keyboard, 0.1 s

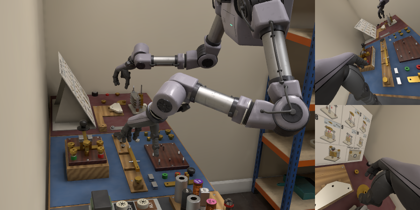R -156 597 1919, -4 100 4, -76 -6 65, 49, tips 15 15 124, 23 80 126, 5 79 125, -11 40 66, -27 38 60. L -17 532 1093, -3 100 4, 67 5 -74, 96, tips 15 12 123, 26 -105 124, 5 -106 125, -16 -106 122, -40 -102 103. Base. Camera 721, 2 34 94, 100 -5 0

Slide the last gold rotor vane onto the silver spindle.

R> d1 f12 w14 q7 x1
